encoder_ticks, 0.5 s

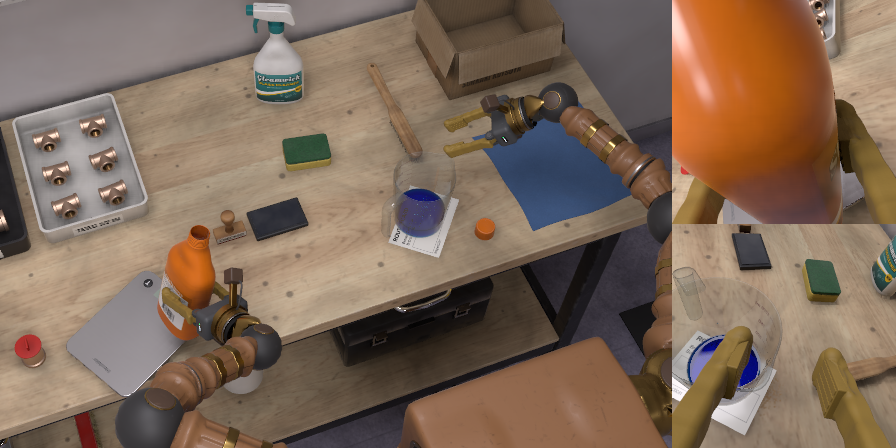R joints 86 38 97 57 131 56 -61, 676 -189 196, 35 75 -56, 91 -42 0, 45. L joints 125 54 29 124 11 73 107, 549 373 170, 87 35 -34, 27 -92 -28, 60. Torso joints 462. Camera -336 455 1697, 51 -20 -84, -36 -93 1
3028,2484,3149,2702,3542,2684,1356,45,3469,2659,2380,3464,2172,2873,3262,60,462

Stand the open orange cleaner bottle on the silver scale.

3055,2560,3160,2754,3551,2731,1363,45,3478,2823,2376,3341,2132,2660,3313,50,462
